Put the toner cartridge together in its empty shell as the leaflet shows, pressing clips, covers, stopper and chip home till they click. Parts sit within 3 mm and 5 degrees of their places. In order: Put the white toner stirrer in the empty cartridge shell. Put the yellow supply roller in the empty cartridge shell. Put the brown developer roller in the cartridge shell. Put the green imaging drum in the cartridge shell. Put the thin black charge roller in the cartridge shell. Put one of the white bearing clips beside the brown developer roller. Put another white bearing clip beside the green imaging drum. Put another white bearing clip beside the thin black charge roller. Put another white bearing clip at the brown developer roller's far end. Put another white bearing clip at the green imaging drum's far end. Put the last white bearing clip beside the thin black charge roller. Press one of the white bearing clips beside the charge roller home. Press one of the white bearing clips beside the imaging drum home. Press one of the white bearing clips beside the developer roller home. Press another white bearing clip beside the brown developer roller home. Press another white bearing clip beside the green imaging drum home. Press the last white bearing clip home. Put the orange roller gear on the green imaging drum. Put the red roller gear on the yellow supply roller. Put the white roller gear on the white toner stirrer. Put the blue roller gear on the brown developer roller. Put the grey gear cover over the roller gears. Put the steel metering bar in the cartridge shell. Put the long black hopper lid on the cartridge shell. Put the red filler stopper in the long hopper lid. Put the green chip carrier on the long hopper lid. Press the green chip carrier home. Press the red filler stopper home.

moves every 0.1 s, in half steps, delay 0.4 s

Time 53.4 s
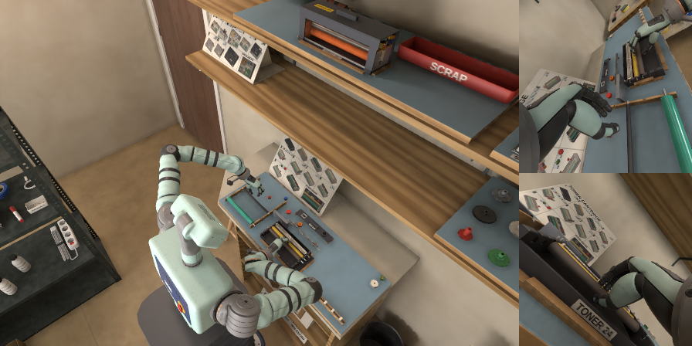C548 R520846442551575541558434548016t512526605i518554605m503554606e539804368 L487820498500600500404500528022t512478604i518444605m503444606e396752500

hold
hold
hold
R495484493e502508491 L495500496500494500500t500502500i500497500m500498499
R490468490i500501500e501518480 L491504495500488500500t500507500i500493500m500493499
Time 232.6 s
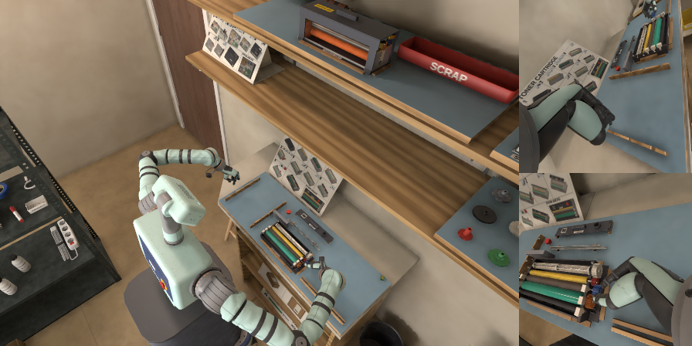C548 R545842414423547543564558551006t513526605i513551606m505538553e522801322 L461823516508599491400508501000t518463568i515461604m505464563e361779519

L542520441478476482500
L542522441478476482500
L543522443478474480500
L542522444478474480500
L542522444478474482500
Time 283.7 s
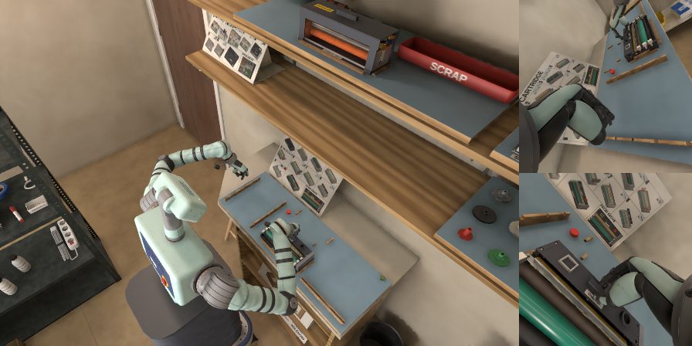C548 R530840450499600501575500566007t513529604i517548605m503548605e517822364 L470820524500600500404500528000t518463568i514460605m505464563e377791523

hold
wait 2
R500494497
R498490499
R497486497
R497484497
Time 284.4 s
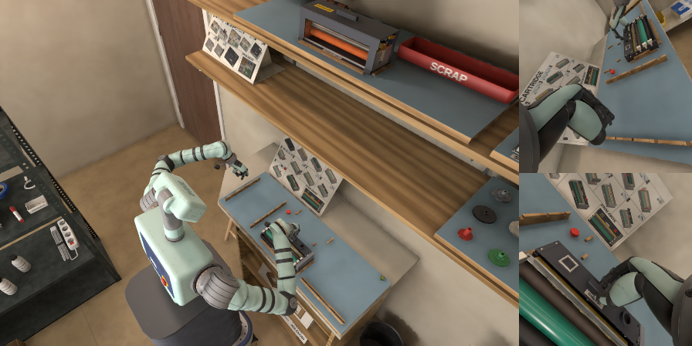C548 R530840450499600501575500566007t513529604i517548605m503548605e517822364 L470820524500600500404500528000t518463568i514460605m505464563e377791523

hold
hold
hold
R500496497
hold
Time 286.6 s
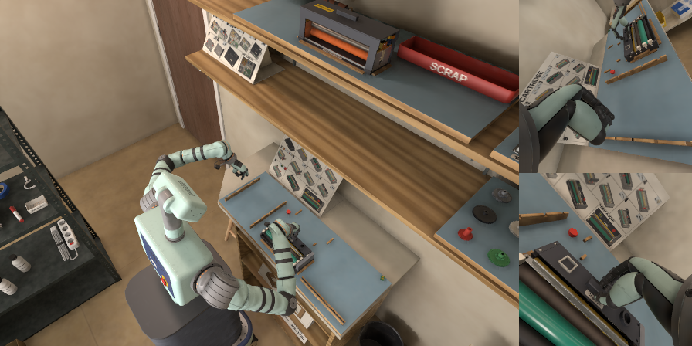C548 R530840450500600502576498565007t512529604i517548605m503548605e517822364 L470820524500600500404500528000t518463568i514460605m505464563e377791523

R497488497
R498484496
R498486496
R498490499
hold
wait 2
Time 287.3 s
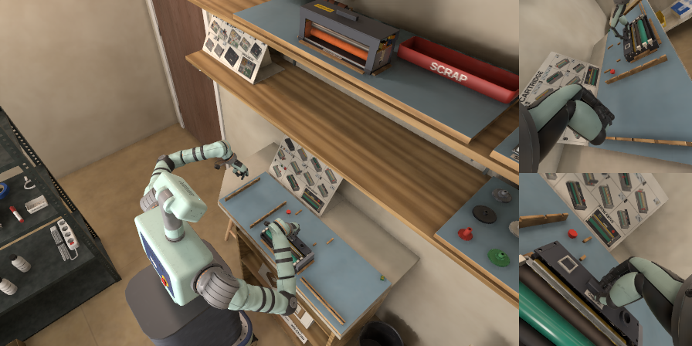C548 R530839450500600502576498565007t512529604i517548605m503548605e517822364 L470820524500600500404500528000t518463568i514460605m505464563e377791523

hold
R501502498
R504506501500502500500
R502504501
R497502497
R497500495
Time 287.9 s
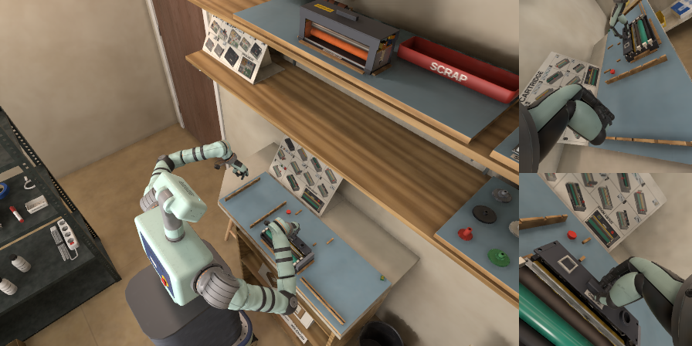C548 R530838450500600502576498565007t512529604i517548605m503548605e517822364 L470820524500600500404500528000t518463568i514460605m505464563e377791523

R495500493
R497500495
hold
R501500498
R501502498
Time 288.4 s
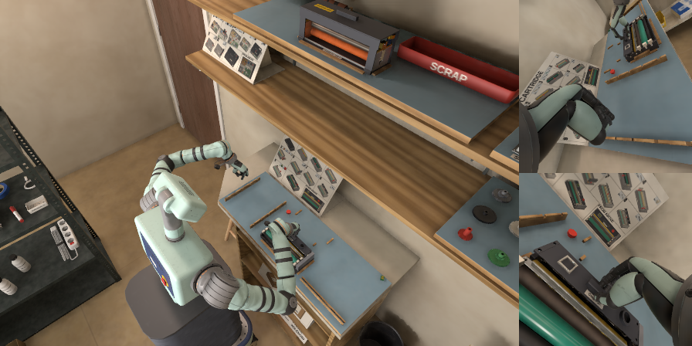C548 R530839450500600502577499564007t512529604i517548605m503548605e517822364 L470820524500600500404500528000t518463568i514460605m505464563e377791523

hold
hold
hold
hold
hold
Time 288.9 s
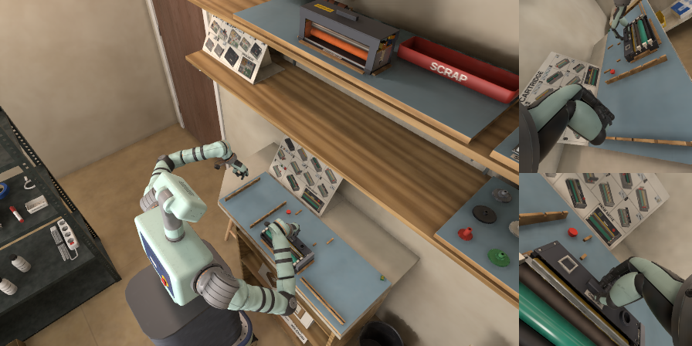C548 R530840450500600502577499564007t512529604i517548605m503548605e516823364 L470820524500600500404500528000t518463568i514460605m505464563e377791523

R500504497
R500510497
R500514497
R500520497
Rt503518493
hold
R501518498
R501518498500500500500
hold
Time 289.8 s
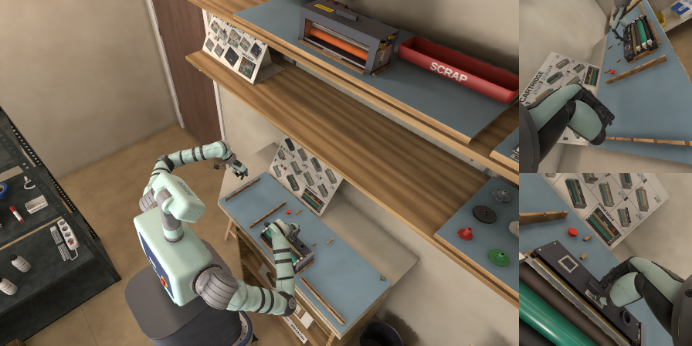C548 R530841450501600502577498564007t512529604i517548605m503549605e516823364 L469820524500600500404500528000t518463568i514460605m505464563e377791523

hold
R500512497t501509497i500494498m500496499
R500506497t500501500i500500501m500500501
R500502497t500499500i500501500m500501500
R500498497t500499500i500502500m500502500
Rt500498500i500503500m500503500
Rt500498500i500503500m500503500
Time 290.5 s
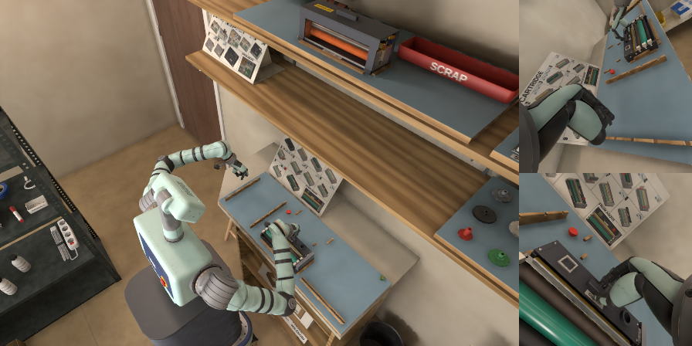C548 R530841450500600502577498564007t512529604i517548605m503548605e516823364 L469820524500600500404500528000t518463568i514460605m505464563e378791523

R498496496t500497500i500503500m500503500
Rt500496500
Rt500498500i500502500m500503500
R498498499i500502500m500502500
R498496499t500501500
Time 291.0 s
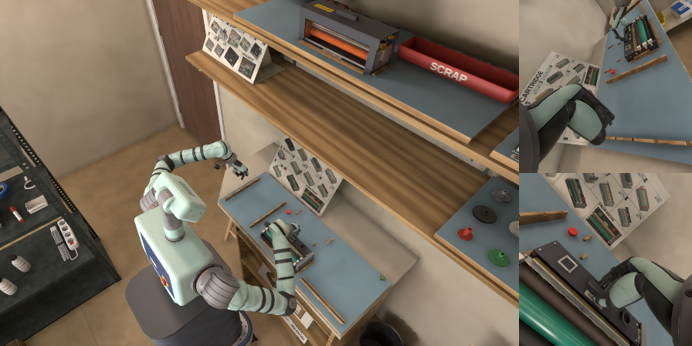C548 R530841450500600502577498564013t512526604i517551605m503552605e516823364 L470820524500600500404500528000t518463568i514460605m505464563e377791523

R498484499e509490505
R498470499
R500452500
R500436510500502500500
R498436537500508500500i501500500
R497448567499514502500
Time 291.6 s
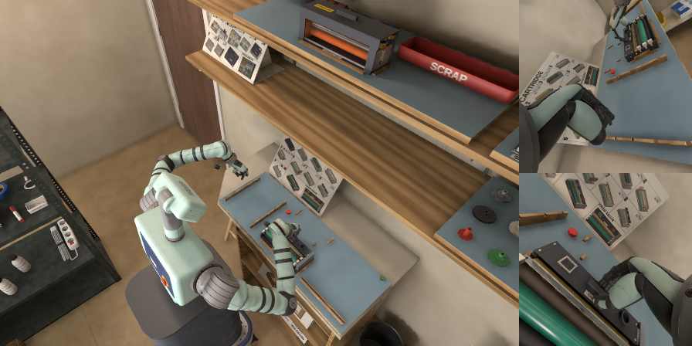C548 R530839450500600502577498564018t512524604i517554605m503555605e517822364 L470820524500600500404500528000t518463568i514460605m505464563e377791523

R495466586497516500500
R494482593498518499500
R496492594501520498500
R496496592501518498500
R496500582501516498500
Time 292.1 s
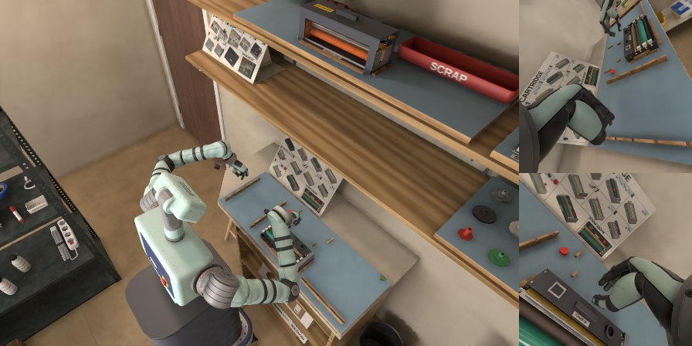C548 R530825458500600502580499559018t512524604i518554605m503555605e519816378 L470820524500600500404500528000t518463568i514460605m505464563e377791523

R497502567501514498500
R498504544501510498500
R498506524501506498500
R500504510
hold
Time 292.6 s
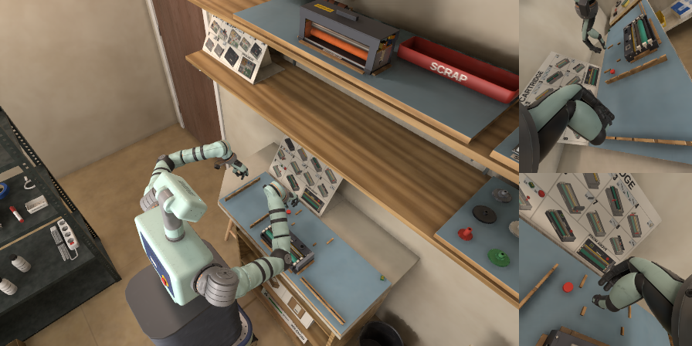C548 R529824484500600500589500545018t512524604i518554605m503555605e512805403 L470820524500600500404500528000t518463568i514460605m505464563e377791523

hold
hold
Rt500499501i499502501
Rt500492502i499510502m500493495
Rt500480502i497522501m501484481
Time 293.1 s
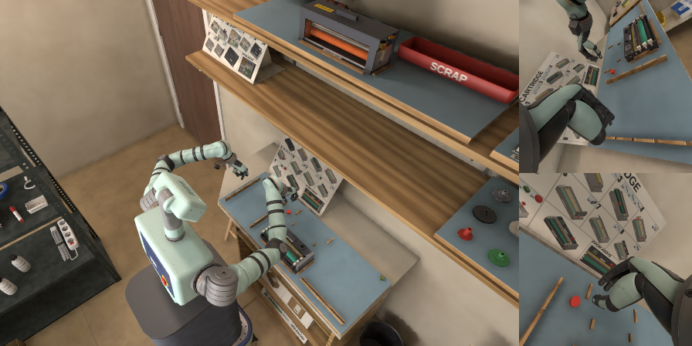C548 R529825491500600499592500540018t512524604i518554605m503555605e509801409 L470820524500600500404500528000t518463568i514460605m505464563e377791523

Rt501471499i496529498m502483467
Rt501473497i496525496m501490468
Rm501496478
Rt500491498
Rm500499495
Rm500501496
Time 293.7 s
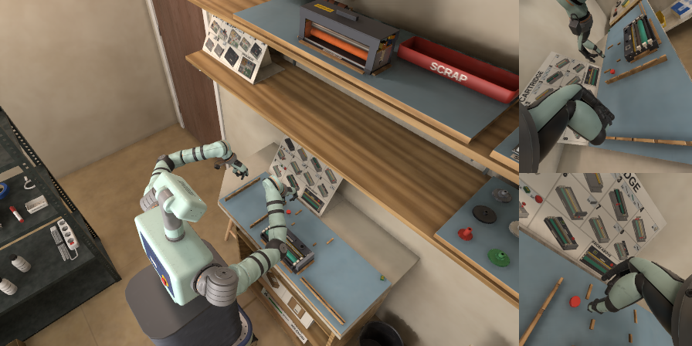C548 R529825491500600500592500540037t512507606i516575607m504539587e509801409 L470820524500600500404500528000t518463568i514460605m505464563e377791523

hold
Rm500501499
R500500497t500503501i500491502
R500510497t500509501i500485502
R500522497t500511501i500483501
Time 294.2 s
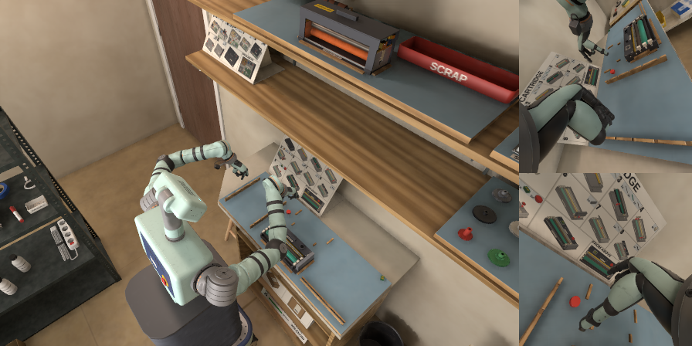C548 R529825491500600500592500540061t513489603i513589603m505536564e509801409 L470820524500600500404500528000t518463568i514460605m505464563e377791523

R500538497t500512500i500487500
R498552496t500511500i500488500e499512492
R498556496t500512500i500495500
R501552496t500513500i500495500
R500536497t500502500
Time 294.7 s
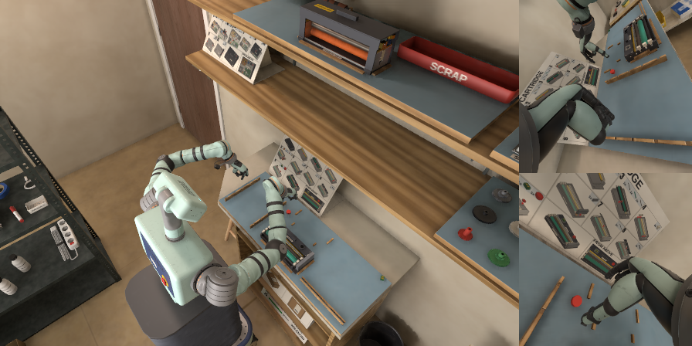C548 R529828491500600500592500540047t513497605i513576605m505537562e509802409 L470820524500600500404500528000t518463568i514460605m505464563e377791523

R500522497t500506500i500490499m500500498
Rt500502500i500498500m501500500
R498500496t500504500m500500501
Rt500505499i500497499m500500501
Rt500501500i500501500
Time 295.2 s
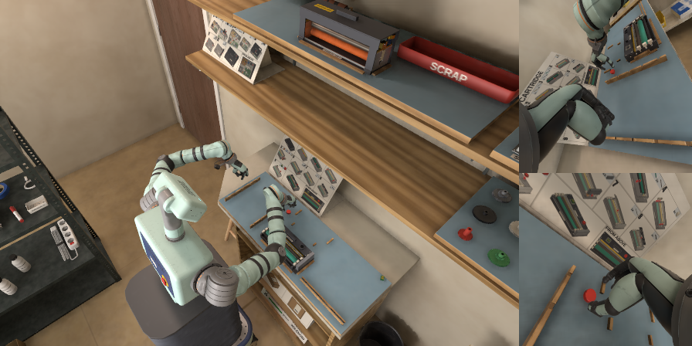C548 R529842491500600500592500540025t513513605i513565605m505537562e508806407 L470820524500600500404500528000t518463568i514460605m505464563e377791523

hold
hold
R500508497
R501518496502500501500
R501520496
R500518497
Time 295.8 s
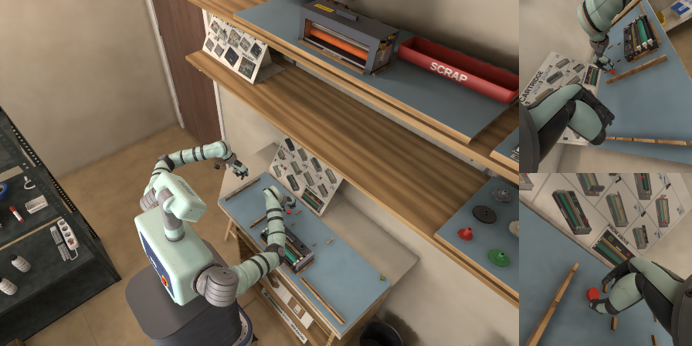C548 R529844491500600500592500540021t513516604i513562605m505537562e507807407 L470820524500600500404500528000t518463568i514460605m505464563e377791523

R500510497
hold
hold
hold
Rt500505500i500496500
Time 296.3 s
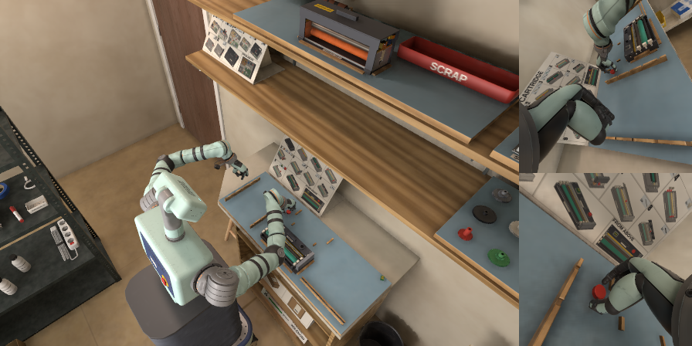C548 R529849491500600500592500540021t513516605i513562605m505537562e507808406 L470820524500600500404500528000t518463568i514460605m505464563e377791523

hold
Rt500505500i500496500
Rt500505500i500496500
Rt500504500i500496500
Rt500504500i500496500
Rt500501500i500499500
Rt500505499i500496499m500500499
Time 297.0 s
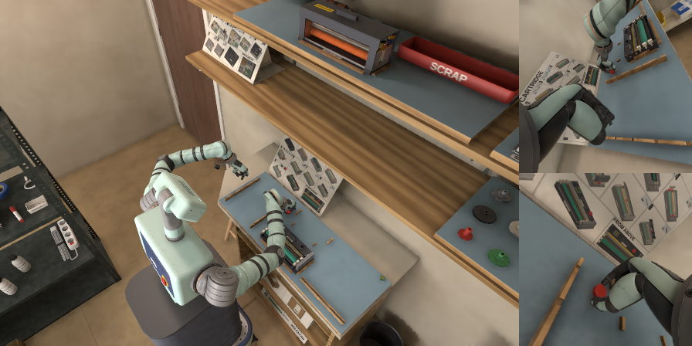C548 R529849491500600500592500540015t513521605i513558605m505537562e507808406 L470820524500600500404500528000t518463568i514460605m505464563e377791523

Rt501508498i501492498m500500497
hold
R500488497t500509498i501491498m500500497
R500476497m500500497
R500458490
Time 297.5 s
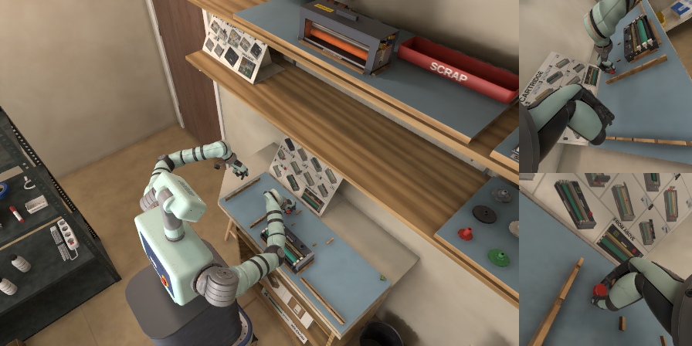C548 R529849491500600500592500540011t513523605i513556605m505537562e507808406 L470820524500600500404500528000t518463568i514460605m505464563e377791523

R501438480i501492498m500500497
R507436459e526498474
R514448432e535512451
R519464410m500500498
R520480398
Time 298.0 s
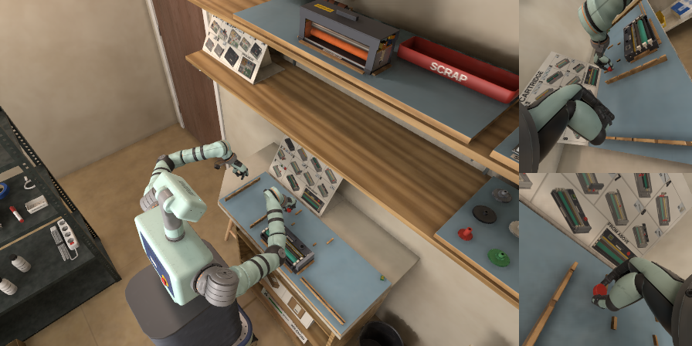C548 R529843490500600500592500540010t513524605i513555605m505537557e508808406 L470820524500600500404500528000t518463568i514460605m505464563e377791523

R520492398
R520496398t501508498m500501498
R520498398e517520416
R519500403e515512414
R517502409
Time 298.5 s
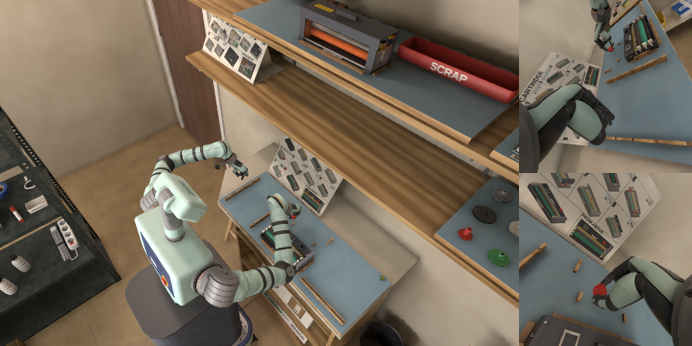C548 R533833469500600501591499541010t513524605i513556605m505537554e515813391 L470820524500600500404500528000t518463568i514460605m505464563e377791523

R515504417497500500500
R513506436
R508508458
R503506477
R500502490
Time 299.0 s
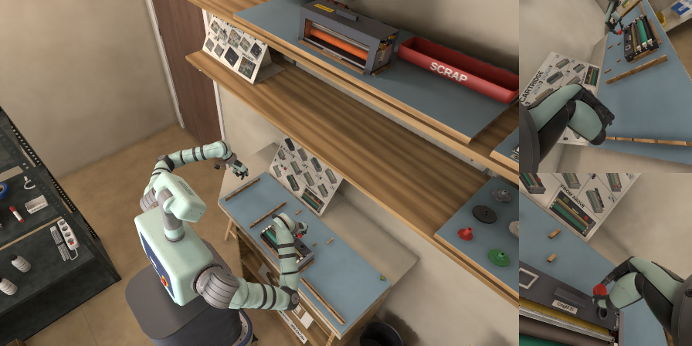C548 R539833444500600501591499541011t513524605i513556605m505538553e519819367 L470820524500600500404500528000t518463568i514460605m505464563e377791523

hold
hold
hold
hold
R500502497502500501500
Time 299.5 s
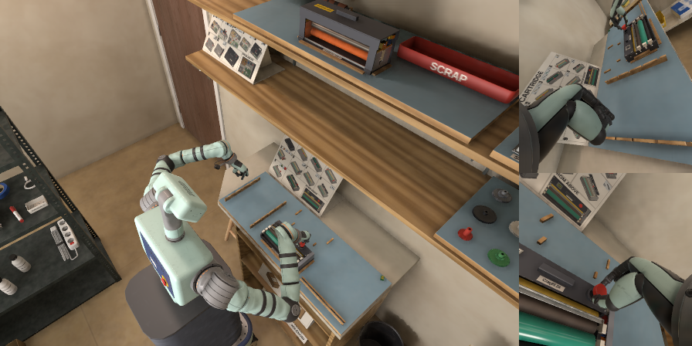C548 R540835436500600500591500541011t513524605i513556605m505538553e519820357 L470820524500600500404500528000t518463568i514460605m505464563e377791523

R503508497504500501500
R501510496
R498510499
R498510499
R498508499
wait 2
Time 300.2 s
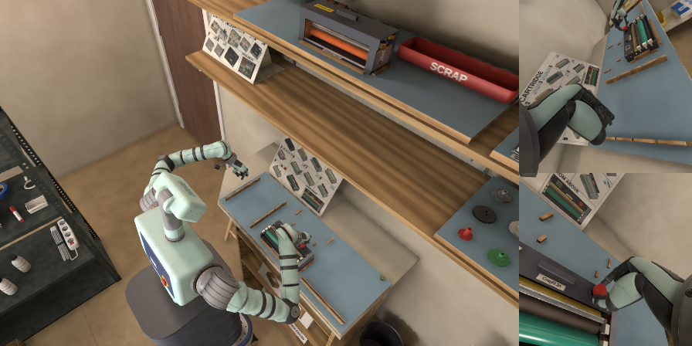C548 R541837436500600502591500540011t513524605i513556605m505538553e518821356 L470820524500600500404500528000t518463568i514460605m505464563e377791523

hold
hold
hold
Rt500504499i500496499
Rt500501500i500499500
Rt500499500i500501500
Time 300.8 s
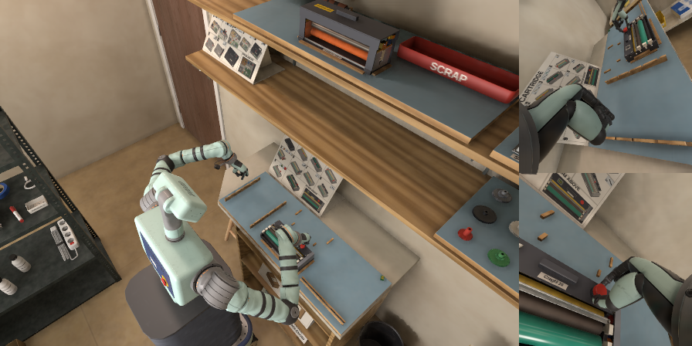C548 R541839436500600502591500540011t513524605i513556605m505538553e518821355 L470820524500600500404500528000t518463568i514460605m505464563e377791523

Rt500498500i500502500
Rt500498500i500502500
Rt500497500i500503500
Rt500496500i500503500m500499503
Rm500500505
Rm500500505
Rm500500505
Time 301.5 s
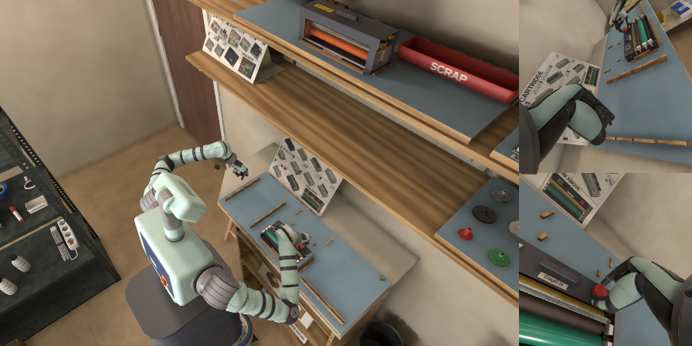C548 R541839436500600502591500540014t513521605i513558605m505538553e518821355 L470820524500600500404500528000t518463568i514460605m505464563e377791523

Rm500500504
Rm500499504
hold
R500494497
R504486495502502501500
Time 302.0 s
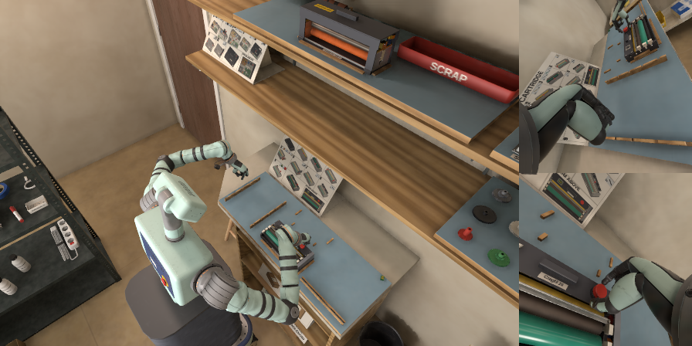C548 R541839436500600502591500540019t513518605i513561605m505537559e518821355 L470820524500600500404500528000t518463568i514460605m505464563e377791523

R512476492503504500500
R534478484506510499500
R562492471510518500500
R584502460513524500500
R594504457513526500500
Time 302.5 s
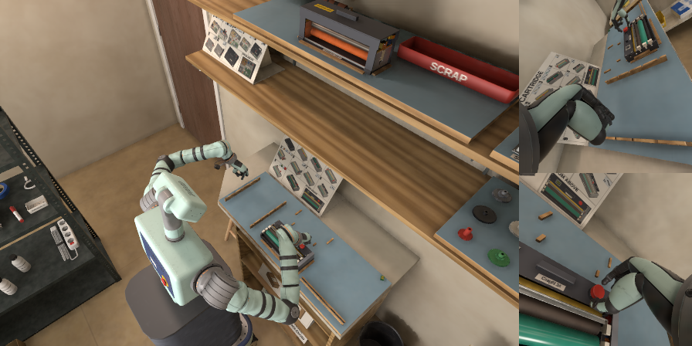C548 R541837436499600502592500540018t513518605i513561605m505536562e518821355 L470820524500600500404500528000t518463568i514460605m505464563e377791523

R596504457514528498500
R596504457514528498500
R595504456514528498500
R595504456515528497500e510484488
R596504457515528497500
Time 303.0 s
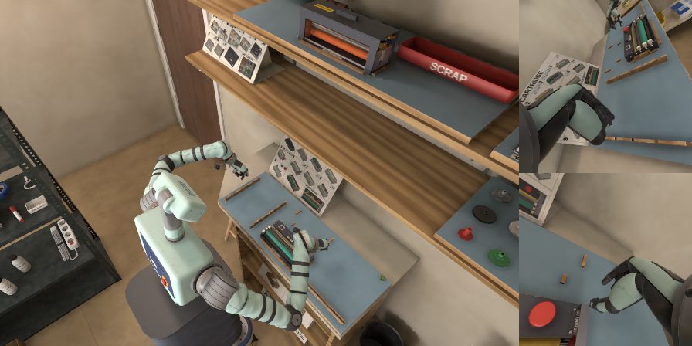C548 R562837428500599512598497521019t513518605i513561605m505536562e520818349 L470820524500600500404500528000t518463568i514460605m505464563e377791523

R596504457514528498500
R595506456514528498500
R594504457514528498500
R594504457514528498500
R591506460514526496500
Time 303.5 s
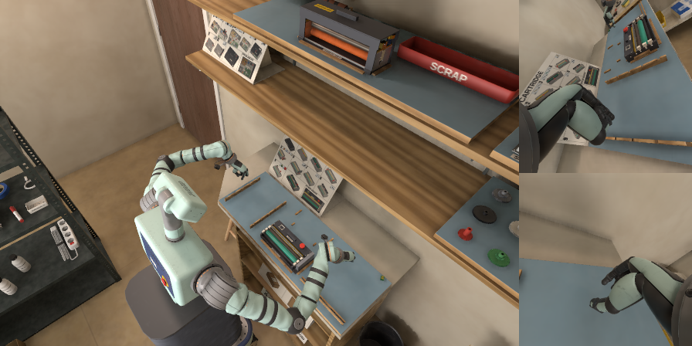C548 R589839416505597525600496494019t513518605i513561605m505536562e522814345 L470820524500600500404500528000t518463568i514460605m505464563e377791523

R584508462513524497500
R573510467510522498500
R557512474508518496500
R535514485505512497500
R516510493
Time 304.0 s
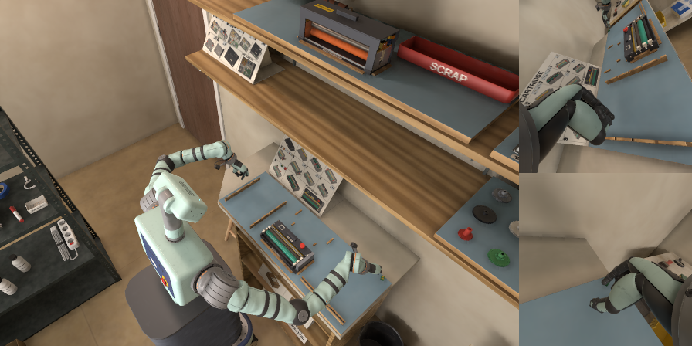C548 R615841406512593535595499469019t513518605i513561605m505536562e526809351 L470820524500600500404500528000t518463568i514460605m505464563e377791523

R504502495501504498500
hold
R497496500
R497496500
hold
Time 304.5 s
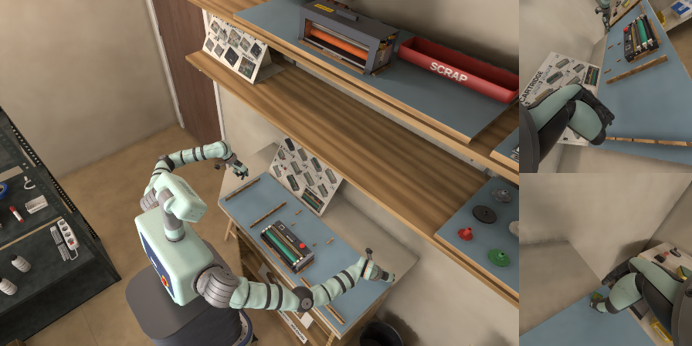C548 R627845401517591539591500459019t513518605i513561605m505536562e530802360 L470820524500600500404500528000t518463568i514460605m505464563e377791523

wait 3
R496496499
hold
R496496499
hold
hold
R497506497500498500500t500503500i500497500
R497518497t500505499i500496499
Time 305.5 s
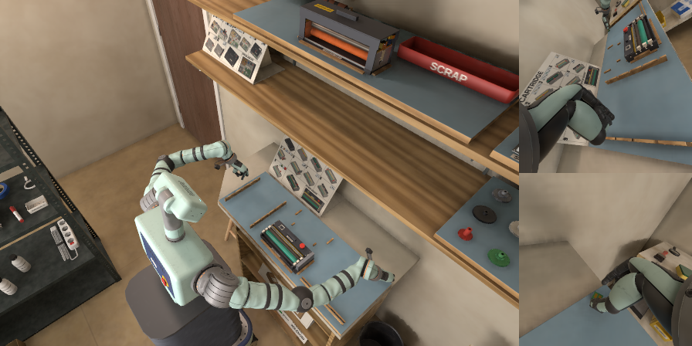C548 R626845401518590539591500458019t513518605i513561605m505536562e530802360 L470820524500600500404500528000t518463568i514460605m505464563e377791523

R497522500t500503500i500498500
R497518500t500504499i500497499
R496510499498498499500t501506499i501494499m500500498
Rt500499500i500499500m500500501
R497496497500500500500m500500501
Ri499503501
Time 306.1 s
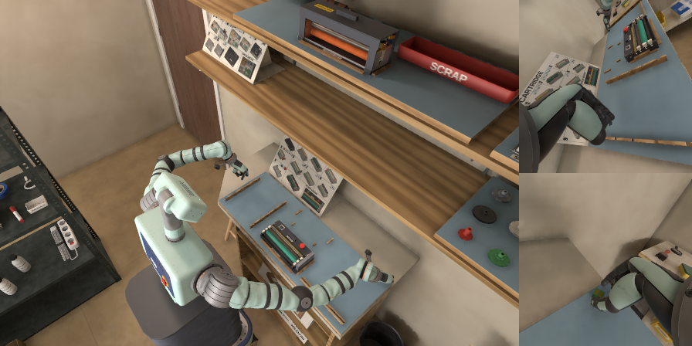C548 R626849401517591539591500459014t513521604i513558605m505536562e530803361 L470820524500600500404500528000t518463568i514460605m505464563e377791523

hold
hold
Rt500505500i500495500
Ri500494500
Rt500505500i500494500
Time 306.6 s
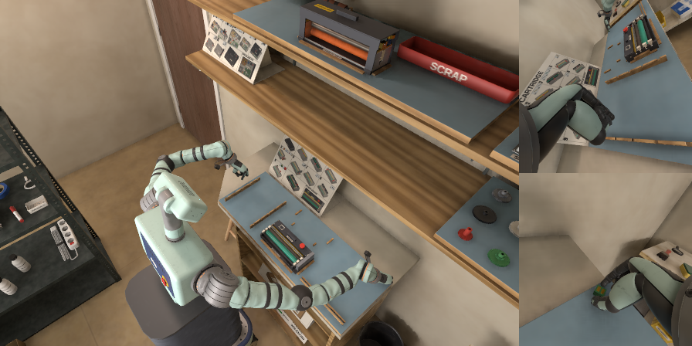C548 R626850401517591538591500459014t513521604i513558605m505536562e529803362 L470820524500600500404500528000t518463568i514460605m505464563e377791523

Rt500504500i501494500
Rt500504500i501494500
Rt500504500i501494500
Rt500503499i500496498
Rt501506498i501492497m500500498
R497488500t501507498i501493497m500500497
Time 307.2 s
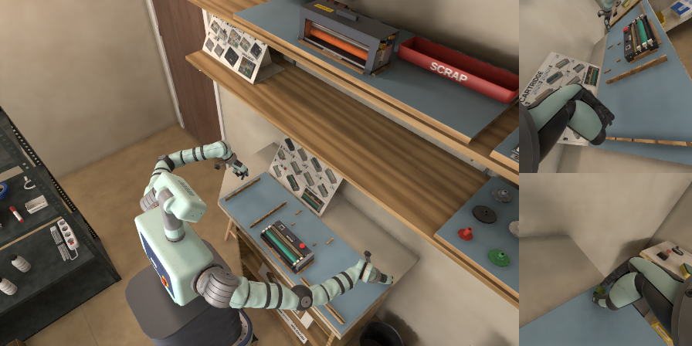C548 R626850401517591538591500459006t513526604i513552606m505536563e529803362 L470820524500600500404500528000t518463568i514460605m505464563e377791523

R497472500t500509498i501492498
R487452503500498500500m500500497
R473436511500494500500m500500497
R453436524500486500500e496510461
R427452539500478500500e488520457
